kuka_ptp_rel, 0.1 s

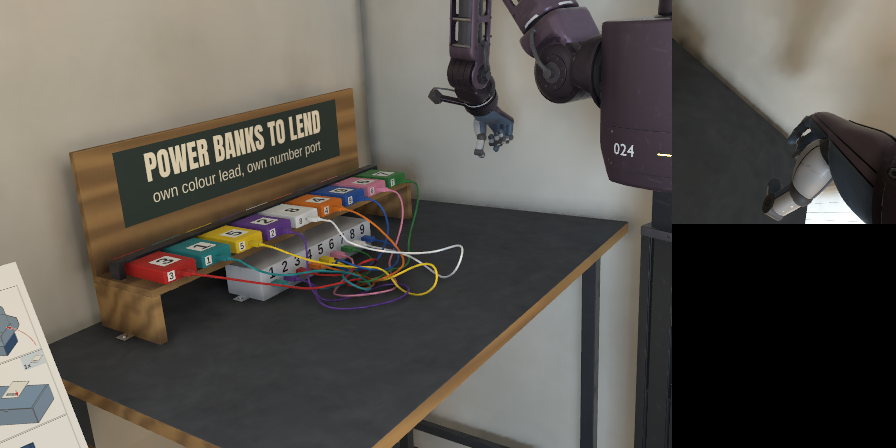R joints 1 147 -94 139 -104 34 -11, -31 -465 1013, 0 0 -100, -94 -35 0, 32, tips 13 9 92, 13 70 92, 5 36 62, -8 34 55, -18 33 50. Torso joints 693. Base. Camera 960 604 1322, -48 -83 -29, -85 52 -9

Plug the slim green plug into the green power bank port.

END
